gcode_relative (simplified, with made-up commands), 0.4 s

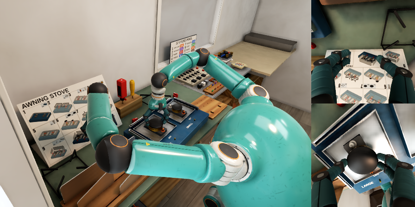R 467 12 109, 1 1 -100, -56 -83 -1, 68, tips 0 -45 146, 12 39 146, -12 40 146. L 620 264 152, 29 -9 -95, 22 97 -2, 63, tips 0 41 146, 12 -39 147, -12 -39 147. Base. Camera 47 699 752, 44 -71 -55, -83 -56 5

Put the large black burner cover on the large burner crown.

T1 G91 G1 X0.2 Y-0.1 Z-5.9 A0.0 B0.0 C0.0 S67.4
T1 M100 (thumb) 0.0 -15.4 1.1
T1 M100 (index) 0.0 11.4 1.0
T1 M100 (middle) 0.0 13.5 1.2
T2 G91 G1 X0.0 Y0.0 Z0.0 A0.0 B0.0 C0.0 S63.8
